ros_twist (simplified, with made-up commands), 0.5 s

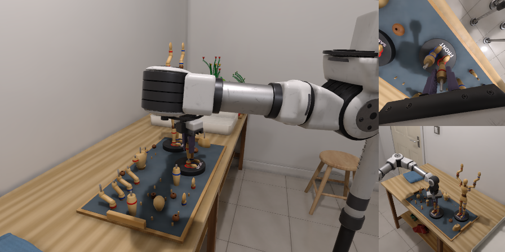R 654 -231 108, -3 -3 -100, -87 50 1, 21. Base. Camera 395 523 486, 30 -89 -34, -94 -33 1

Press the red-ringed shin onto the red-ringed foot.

twist: {linear: {x: -0.001, y: -0.003, z: -0.015}, angular: {x: 0.03, y: -0.08, z: 0.00}}
gripper: {position: 0.000}
cmd_vel: {linear: {x: 0.000, y: 0.000}, angular: {z: 0.000}}
